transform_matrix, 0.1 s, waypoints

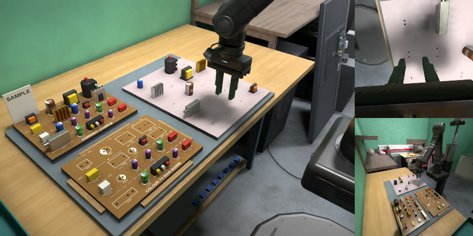R 451 43 851, -1 1 -100, 100 -1 -1, 33. Camera 112 680 1291, 50 -62 -60, -77 -64 1
matrix: 0.013 1.000 -0.007 0.451 1.000 -0.013 0.007 0.043 0.007 -0.008 -1.000 0.851; gripper: 0.033

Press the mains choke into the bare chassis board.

matrix: 0.014 1.000 -0.002 0.442 1.000 -0.014 0.001 -0.055 0.001 -0.002 -1.000 0.851
